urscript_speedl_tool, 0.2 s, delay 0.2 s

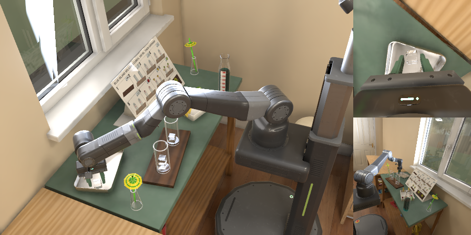R -396 1186 945, 0 100 0, -97 0 -25, 43. Base. Camera 1220, -4 67 74, 100 6 0

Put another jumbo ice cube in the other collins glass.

speedl(in_tool([0.002, 0.001, 0.000, 0.00, 0.00, 0.00]), a=5)
rq_move(169)
set_base([0.000, 0.000, 0.00])
